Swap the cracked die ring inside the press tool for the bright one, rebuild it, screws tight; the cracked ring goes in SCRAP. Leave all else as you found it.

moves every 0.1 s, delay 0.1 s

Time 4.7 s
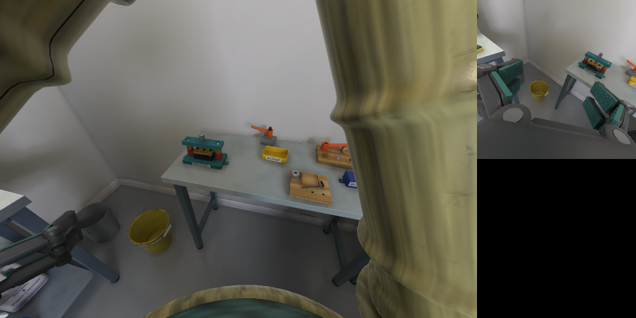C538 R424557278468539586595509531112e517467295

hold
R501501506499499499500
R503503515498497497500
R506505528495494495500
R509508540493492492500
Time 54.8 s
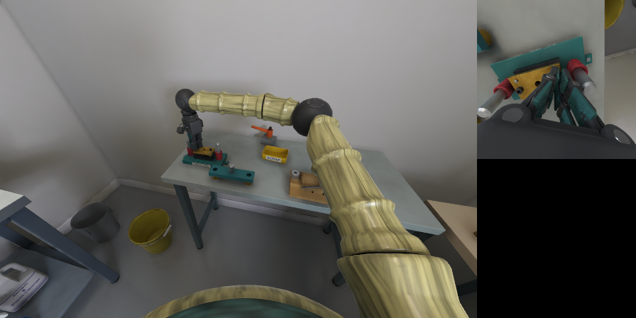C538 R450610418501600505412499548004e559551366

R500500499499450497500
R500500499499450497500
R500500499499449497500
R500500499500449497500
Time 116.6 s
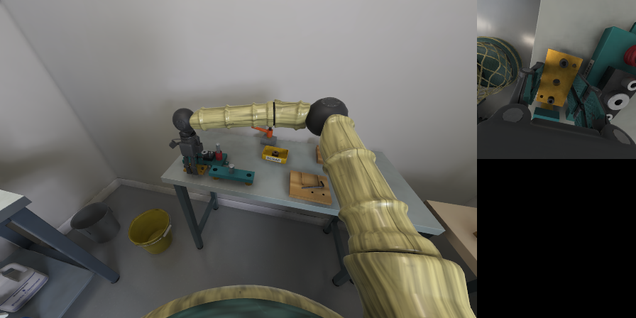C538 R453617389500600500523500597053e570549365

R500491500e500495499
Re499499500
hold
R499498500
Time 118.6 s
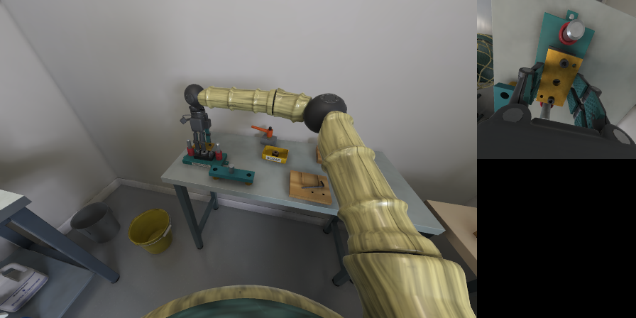C538 R459608416500600500523500597053e567547365

hold
hold
R500498499
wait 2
R500500499
R500502500
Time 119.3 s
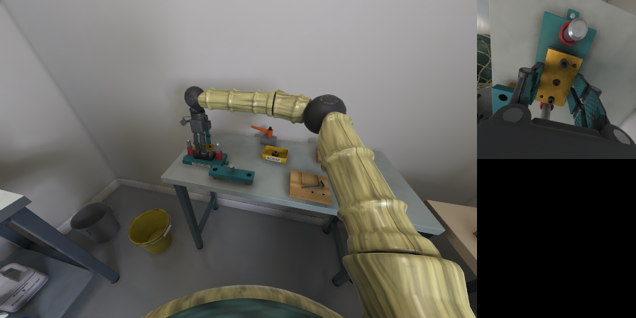C538 R459608416500600500523500597053e567548365

R500503500
R500503500
R500503499
R500502499
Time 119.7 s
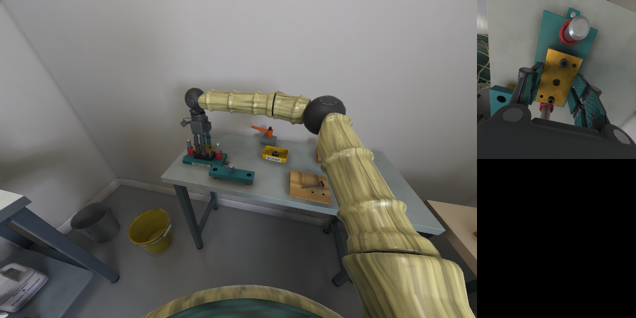C538 R459610417500600500523500597053e567549365

R500501500
hold
hold
R500501500
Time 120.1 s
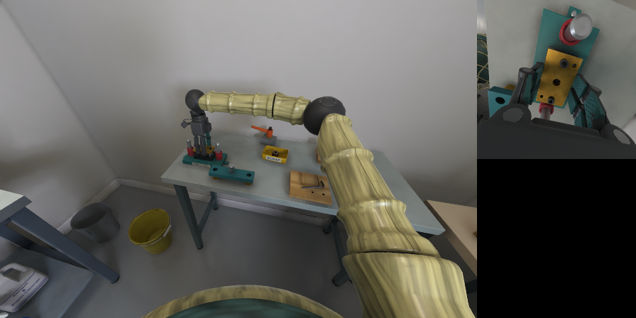C538 R459611416500600500523500597053e567549366

R500504500
R500505500
R500499500
hold
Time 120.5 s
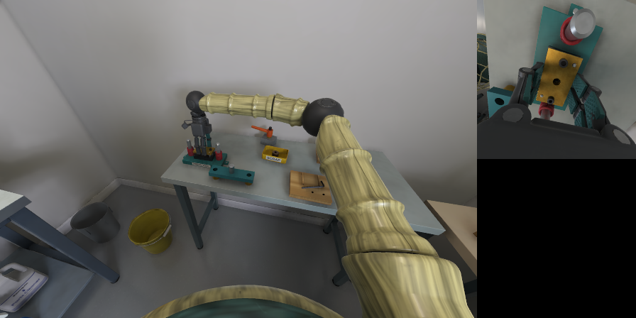C538 R459613416500600500523500597053e567550366

hold
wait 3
R499500500
R499502500
R499502500
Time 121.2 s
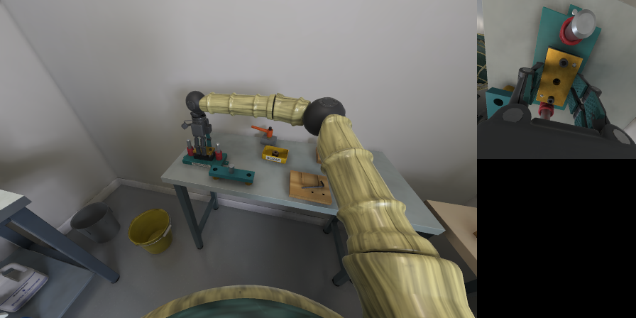C538 R459613416500600500523500597053e567550366

R499501500
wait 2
R499501500
R499503500
R499504500
R499506500
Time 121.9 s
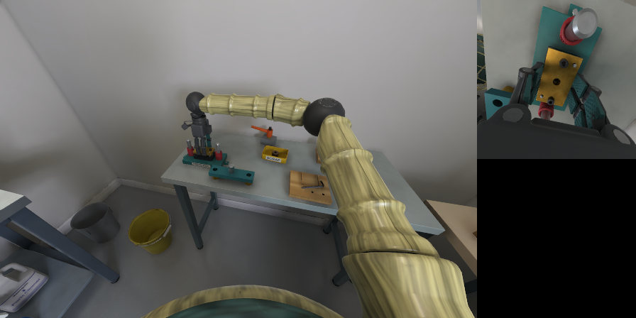C538 R459613417500600500523500597053e568550366

hold
hold
R499502500
R499499500500500499510
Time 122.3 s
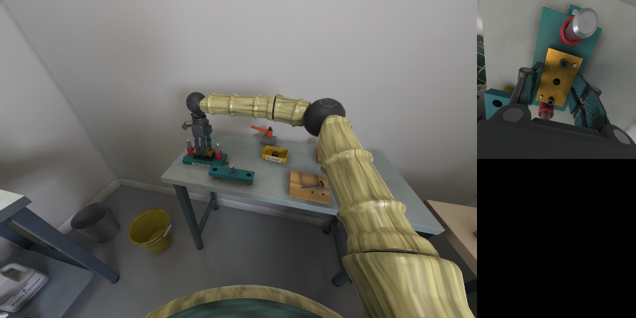C538 R459613417499600500523500597053e568550366

hold
hold
hold
R500498500
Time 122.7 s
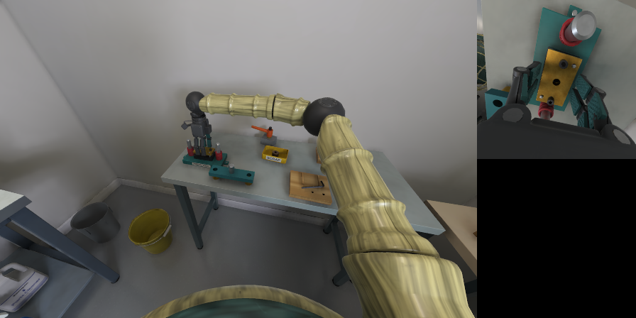C538 R459613417500600500523500597064e567550366

R500492500
R500486499
R500484499
R498485500500499500460
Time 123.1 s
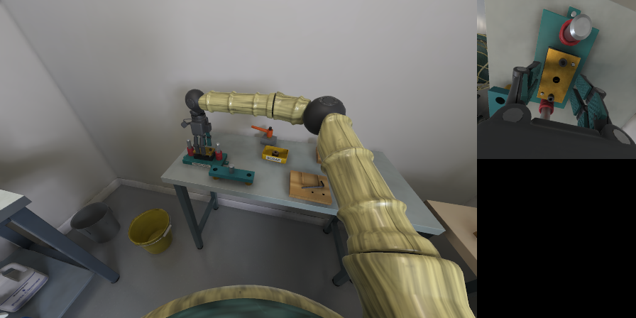C538 R459609416500600500523500597064e567547365

R491491502500492500460
R483498504500485500460
R479502504500483500471
R481502504500480500500
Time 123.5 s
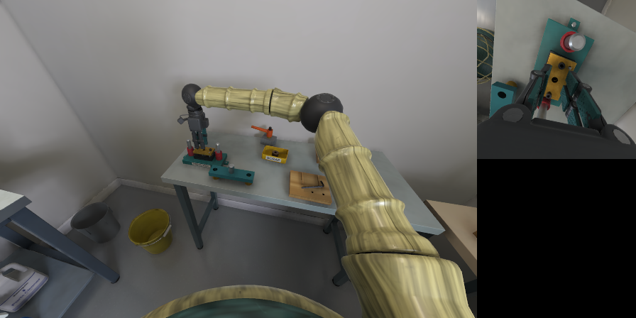C538 R454606418500600500508500600017e561548366

R489501502500469500500
R496501500500458500500
R500502500500454500500
R500502500500453500500
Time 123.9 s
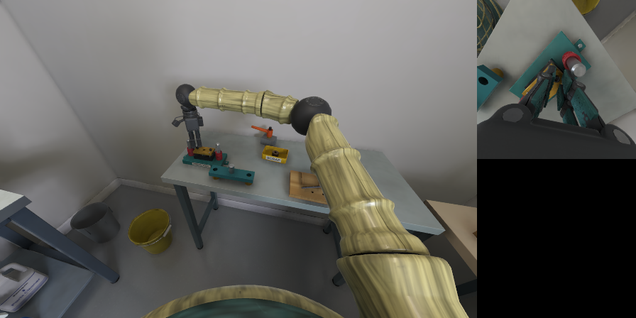C538 R450607419500600500457500590014e558550366

R499502500500452500500
R500502500500452500500e501510502
R501502500500452500500
R500502500500452500500
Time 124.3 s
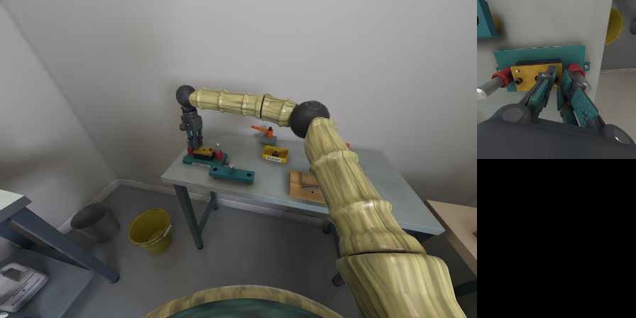C538 R450608419500600500408500539014e558554367

R500501500500452500500
R500501500500452500500
R500501500500453500500
R500502499500456500500
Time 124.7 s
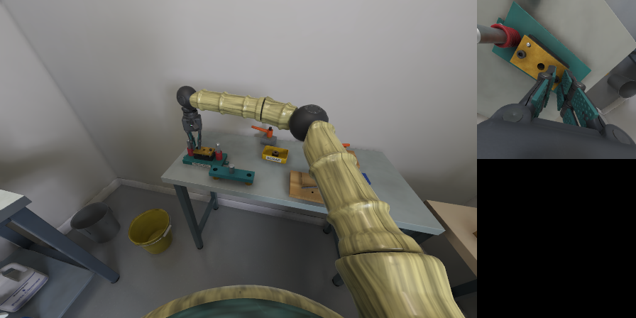C538 R450609419500600500406500467014e558556367

R499502499500473500500
R500501500500491500500
hold
R499500499500500500500
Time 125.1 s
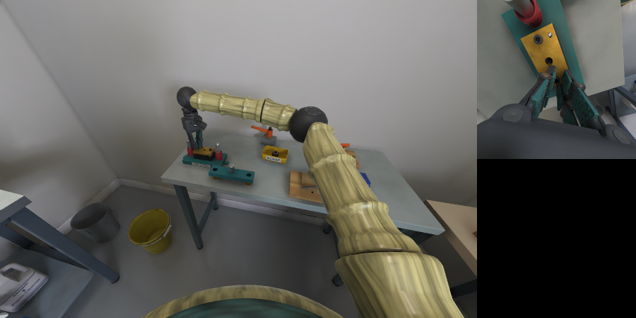C538 R450609419500600500421500438014e558557368

R499500499500500500494
hold
hold
hold
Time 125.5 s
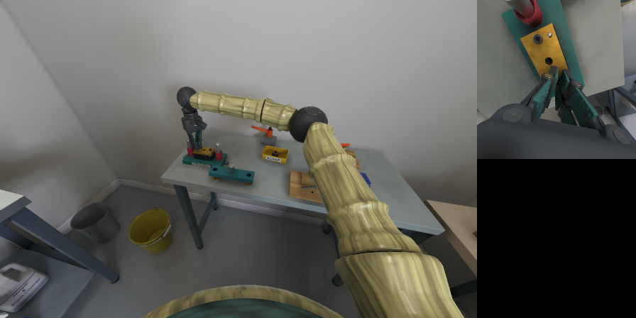C538 R450609419500600500421500438007e558557368

hold
hold
R499500500500521500500e500502500
R499500500500542500500
R499500500500550500500
